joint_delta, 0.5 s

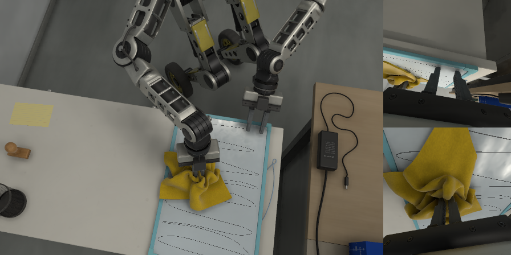R joints 47 57 -36 76 -125 84 -146, 524 -481 37, 26 -14 -95, 47 88 0, 8. L joints 82 -20 -110 55 -121 36 -129, 511 -258 21, 49 -51 -71, 72 69 0, 30. Torso joints 283. Camera 708 -628 1017, -29 20 -94, 58 82 -1

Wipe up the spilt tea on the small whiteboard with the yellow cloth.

R442504506647484537622499 L494495498488514501485500 T499
